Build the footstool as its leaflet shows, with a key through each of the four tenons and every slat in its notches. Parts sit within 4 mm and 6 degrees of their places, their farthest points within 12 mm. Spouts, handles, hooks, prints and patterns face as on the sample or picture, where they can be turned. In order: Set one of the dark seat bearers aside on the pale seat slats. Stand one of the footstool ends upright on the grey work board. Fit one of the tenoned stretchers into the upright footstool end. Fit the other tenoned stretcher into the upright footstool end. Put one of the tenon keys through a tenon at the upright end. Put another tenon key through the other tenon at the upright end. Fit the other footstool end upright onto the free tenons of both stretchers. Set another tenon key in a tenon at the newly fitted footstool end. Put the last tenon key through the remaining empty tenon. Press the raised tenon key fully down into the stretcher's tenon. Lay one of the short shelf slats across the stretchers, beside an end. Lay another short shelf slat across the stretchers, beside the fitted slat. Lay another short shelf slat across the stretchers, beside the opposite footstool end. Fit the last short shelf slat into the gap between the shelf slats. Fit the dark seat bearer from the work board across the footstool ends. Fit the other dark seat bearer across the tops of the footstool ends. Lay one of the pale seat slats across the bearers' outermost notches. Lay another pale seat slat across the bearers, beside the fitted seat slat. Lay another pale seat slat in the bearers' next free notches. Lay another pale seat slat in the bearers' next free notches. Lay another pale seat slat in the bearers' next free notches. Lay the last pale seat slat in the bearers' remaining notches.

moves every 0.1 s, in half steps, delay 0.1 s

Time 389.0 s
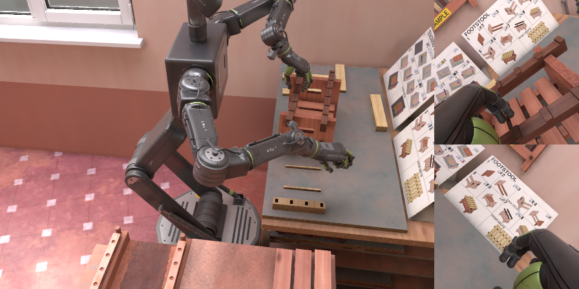C540 R588760523534594505593466513035t515522624i524572625m507572625r490540566l478539559e488709474 L567739612500600498403500526036t515479625i524428626m506428625r490460566l479461560e558684695

Lt500518501i496479501m499519481
Lt500527500i495472499m500526463
Lt500526497i494477496m501517458
Li495488497m501506473
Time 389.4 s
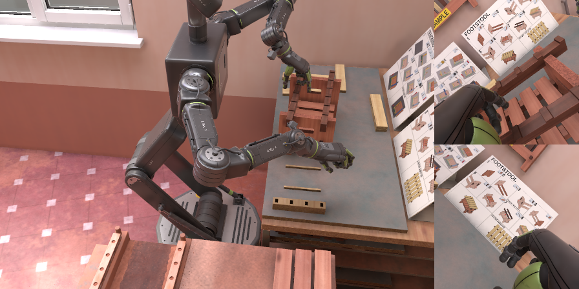C540 R588760523534594505593466513035t515522624i524572625m507572625r490540566l478539559e488709474 L567739612500600498403500526060t515502626i520401626m505454594r490460566l479461560e558684695

Lm500501489
Lm500500497
hold
Lt500496501i499504501m500500499
L500494506499502499500t500483502i499518502
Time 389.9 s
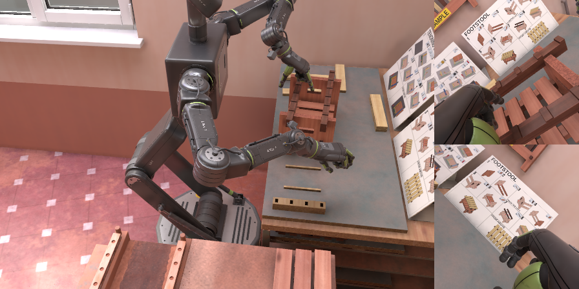C540 R588760523534594505593466513035t515522624i524572625m507572625r490540566l478539559e488709474 L567739612500600498403500526072t515512623i516394624m506456575r490460566l479461560e558684695

L503488511499506499500
L508480526500514500500t500488500i500512500
L510476540500520500500t500491500i500503500
L516478551500528500500t500496500i500504500
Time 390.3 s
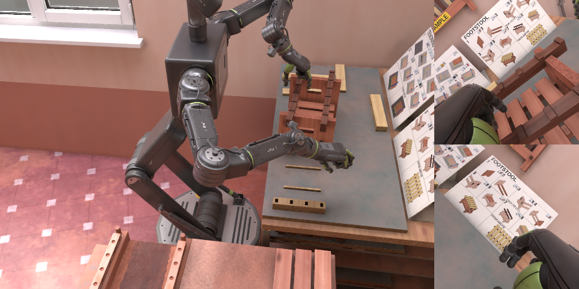C540 R588760523534594505593466513035t515522624i524572625m507572625r490540566l478539559e488709474 L568737615500600498405501531046t515496625i515412626m506456575r490460566l479461560e556684700

L519484560500534500500i500502500
L523488564500536500500t501495500i501506500m500500498r500500499l500499499
L523490564500536500500t500501500i501500500m500500499r500499500l500499500
L521492563500538500500t500495500i500507500r500500499l500500499
